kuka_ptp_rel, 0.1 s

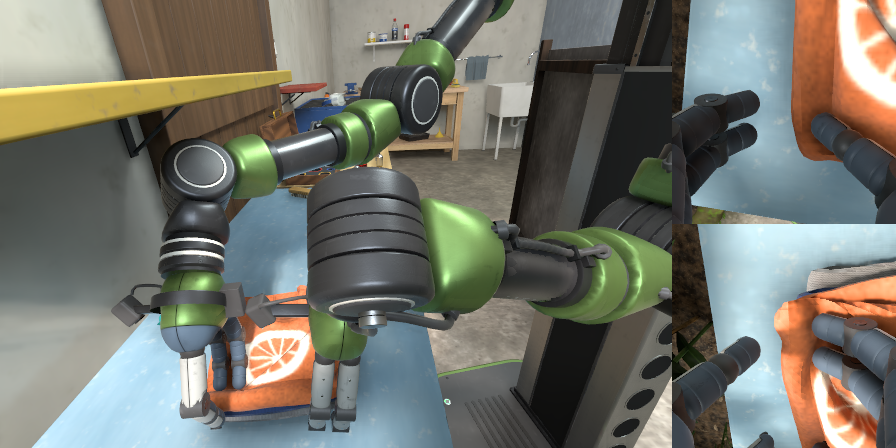R joints -31 48 41 41 -63 118, 641 207 72, -2 13 -99, -13 -98 -12, 32, tips 0 -24 145, 12 26 147, -12 26 147. L joints 11 8 104 44 -111 85, 526 226 69, 17 -2 -98, -13 -99 0, 33, tips 0 26 146, 12 -24 146, -12 -24 146. Torso joints 618. Base. Camera 539 473 389, -13 -89 -43, -98 17 -6

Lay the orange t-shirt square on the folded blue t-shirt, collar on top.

R: PTP_REL {A1 -0.02, A2 0.08, A3 -0.11, A4 0.01, A5 0.04, A6 -0.01}
R: GRIP(30.2)
R: SET_index({index_x 0.0, index_y -1.5, index_z -0.1})
L: PTP_REL {A1 0.06, A2 0.04, A3 0.04, A4 0.03, A5 -0.10, A6 0.02}
L: GRIP(32.5)
